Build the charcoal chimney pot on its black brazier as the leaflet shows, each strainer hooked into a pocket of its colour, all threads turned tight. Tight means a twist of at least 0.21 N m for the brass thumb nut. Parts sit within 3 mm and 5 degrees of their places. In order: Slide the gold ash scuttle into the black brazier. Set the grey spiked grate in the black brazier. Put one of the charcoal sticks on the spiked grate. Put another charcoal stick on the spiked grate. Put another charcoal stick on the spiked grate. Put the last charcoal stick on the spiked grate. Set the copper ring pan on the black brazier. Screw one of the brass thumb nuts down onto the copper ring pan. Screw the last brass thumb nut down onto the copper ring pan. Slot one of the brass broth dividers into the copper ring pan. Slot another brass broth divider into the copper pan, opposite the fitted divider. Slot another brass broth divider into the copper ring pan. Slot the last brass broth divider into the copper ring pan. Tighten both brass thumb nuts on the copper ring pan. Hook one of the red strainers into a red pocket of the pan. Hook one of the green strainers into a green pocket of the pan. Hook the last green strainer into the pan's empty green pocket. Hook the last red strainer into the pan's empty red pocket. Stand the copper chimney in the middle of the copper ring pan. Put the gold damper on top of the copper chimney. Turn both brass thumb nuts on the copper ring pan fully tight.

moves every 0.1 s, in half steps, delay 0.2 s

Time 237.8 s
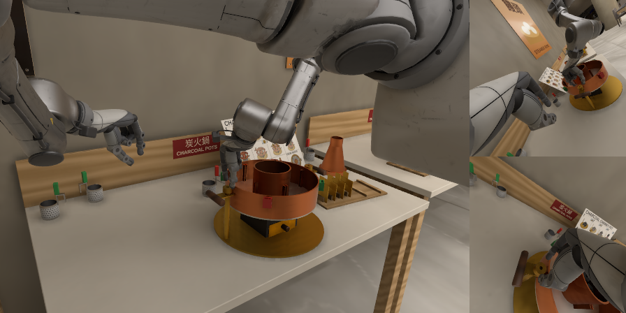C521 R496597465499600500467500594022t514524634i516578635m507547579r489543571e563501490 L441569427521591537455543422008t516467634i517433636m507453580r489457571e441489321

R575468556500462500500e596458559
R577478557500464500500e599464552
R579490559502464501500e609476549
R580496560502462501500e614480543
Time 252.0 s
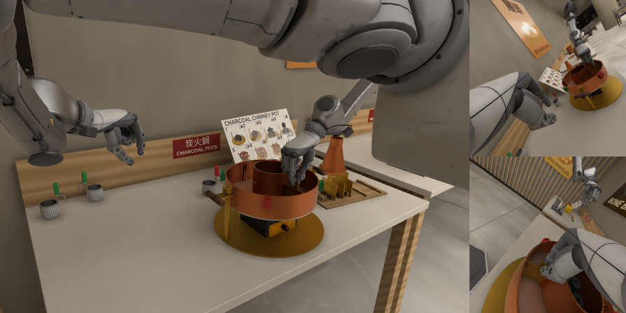C521 R542601468492599492416489447000t517540633i518558635m507548568r489547560e631504515 L441569427521591537455542422008t516467634i517433636m507453580r489457571e441490321

R503462500t499496501i499507501m500499504r500497507
R503474500t500499501i499502501m500499507r500498507
R501484498m500500505r500499505
R503492500m500501504
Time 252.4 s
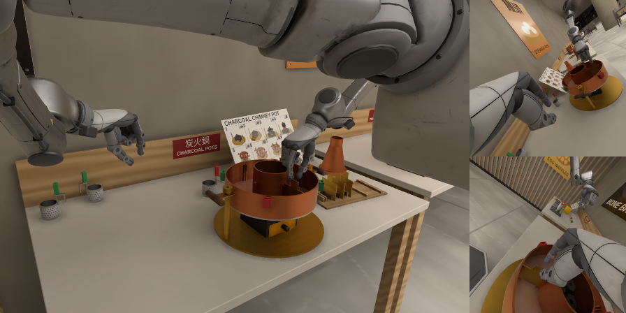C521 R542594468492599492416489447007t516534634i517567635m507548572r489544567e631499515 L441569427521591537455542422008t516467634i517433636m507453580r489457571e441490321

R503496500m500500502
Rm500500502r500500501
Rm500500502
Rm500500502
R504496501t500499500i500501500
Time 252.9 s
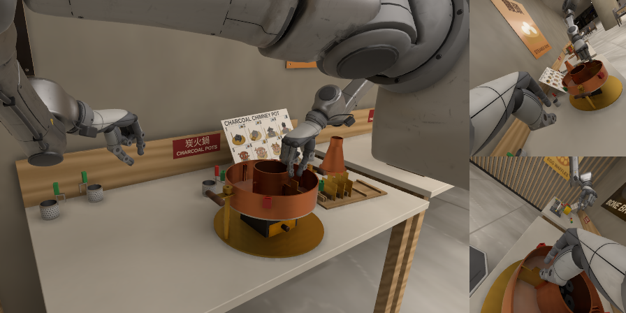C521 R542593468492599492416489447006t516535635i517566636m507548578r489543571e631497515 L441569427521591537455542422008t516467634i517433636m507453580r489457571e441490321

R513490515500502500500t500498500i500502500m500499501
R526482535
R543482559502502501500t500499500
R558490578503504500500
R566496587
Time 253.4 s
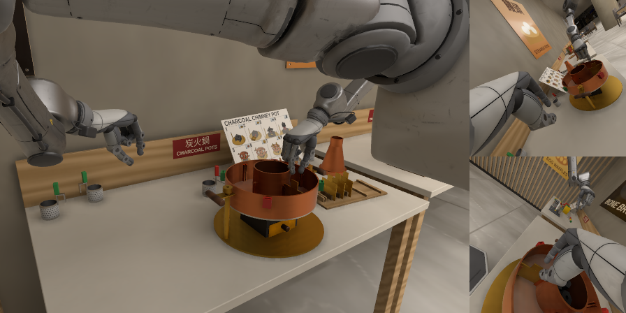C521 R544591471492599492416489448008t516534635i517567636m507547580r489543571e635496515 L441569427521591537455543422008t516467634i517433636m507453580r489457571e441490321

R565498589500504500500
R564500590501504498500
R564500590501504498500
R562500589501504498500
